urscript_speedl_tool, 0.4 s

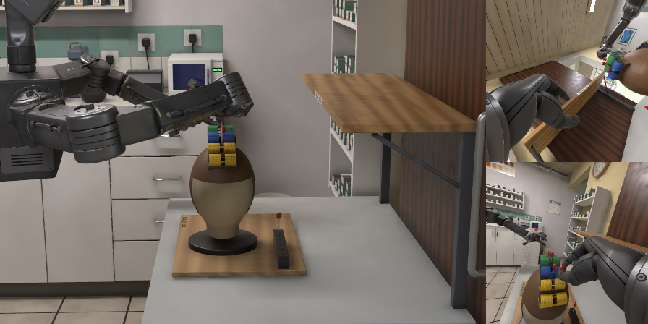R -47 311 1770, -32 72 61, 47 -44 76, 2, tips 13 28 105, 13 50 105, 5 37 59, -8 34 53, -18 33 47. L -62 395 2203, 72 35 -60, -2 87 48, 21, tips 12 -16 105, 12 -62 105, 6 -37 62, -8 -34 56, -18 -33 50. Camera 661, 0 23 97, 100 0 0

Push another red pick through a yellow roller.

speedl(in_tool([0.013, 0.035, 0.022, 0.32, -0.20, 0.12]), a=5) # right
rq_move(255) # right
set_thumb([0.000, 0.000, 0.000]) # right
set_index([0.000, 0.000, 0.000]) # right
set_middle([0.000, 0.000, 0.000]) # right
set_ring([0.000, 0.000, 0.000]) # right
set_little([0.000, 0.000, 0.000]) # right
speedl(in_tool([0.000, -0.001, 0.001, 0.00, 0.00, 0.00]), a=5) # left
rq_move(189) # left
set_thumb([0.000, 0.000, 0.000]) # left
set_index([0.000, 0.000, 0.000]) # left
set_middle([0.000, 0.000, 0.000]) # left
set_ring([0.000, 0.000, 0.000]) # left
set_little([0.000, 0.000, 0.000]) # left
